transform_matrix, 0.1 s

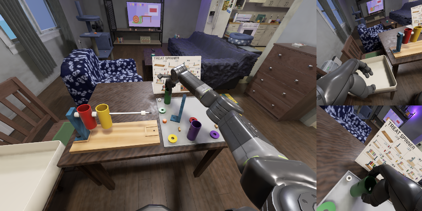R 718 -361 113, 0 0 -100, 98 -20 0, 45, tips 15 16 124, 24 76 125, 6 76 125, -10 40 59, -21 39 53. L 313 524 274, 0 -35 -94, -100 -1 0, 26, tips 15 -26 124, 24 -67 126, 6 -67 126, -10 -41 66, -21 -39 60. Base. Head -21 37. Camera 121 -31 580, 69 -29 -67, -36 -93 4
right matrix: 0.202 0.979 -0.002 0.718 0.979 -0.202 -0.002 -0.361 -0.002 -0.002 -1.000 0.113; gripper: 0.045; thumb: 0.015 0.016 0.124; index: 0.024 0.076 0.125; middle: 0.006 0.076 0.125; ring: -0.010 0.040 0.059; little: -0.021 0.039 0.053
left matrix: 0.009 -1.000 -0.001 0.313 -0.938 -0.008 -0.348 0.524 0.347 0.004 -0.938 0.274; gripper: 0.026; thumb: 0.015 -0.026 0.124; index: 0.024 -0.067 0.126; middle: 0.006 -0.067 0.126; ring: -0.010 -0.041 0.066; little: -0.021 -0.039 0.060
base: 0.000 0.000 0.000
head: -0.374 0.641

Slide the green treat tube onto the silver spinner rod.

right matrix: 0.174 0.985 0.000 0.709 0.985 -0.174 0.007 -0.350 0.007 -0.001 -1.000 0.134; gripper: 0.030; thumb: 0.017 0.037 0.120; index: 0.023 0.065 0.123; middle: 0.006 0.066 0.123; ring: -0.010 0.041 0.057; little: -0.021 0.040 0.053
left matrix: 0.008 -1.000 0.000 0.313 -0.938 -0.008 -0.348 0.524 0.348 0.003 -0.938 0.274; thumb: 0.015 -0.027 0.125; middle: 0.006 -0.068 0.126
